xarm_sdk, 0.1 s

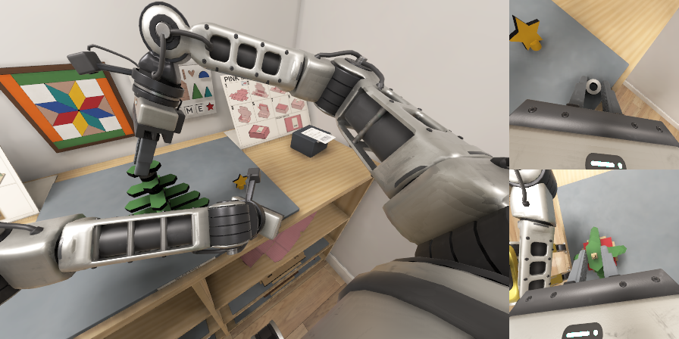R 431 5 215, 0 50 -87, 100 -1 0, 25. L 333 -215 29, 36 -61 -71, -87 -50 0, 27. Base. Head -31 39. Camera 113 -44 403, 66 -40 -63, -52 -86 0
right.set_servo_cartesian([431.3, 5.2, 215.1, 180.0, -29.8, 89.7])
right.set_gripper_position(195)
left.set_servo_cartesian([333.0, -214.8, 29.4, -179.9, -45.0, -60.0])
left.set_gripper_position(207)
base.move(0.0, 0.0, 0.0)
head.move(-31.1, 39.3)

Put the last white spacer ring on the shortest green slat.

right.set_servo_cartesian([432.1, 4.7, 208.1, 180.0, -29.9, 89.7])
right.set_gripper_position(1)
left.set_servo_cartesian([333.0, -215.0, 29.4, -179.9, -44.9, -60.0])
left.set_gripper_position(3)
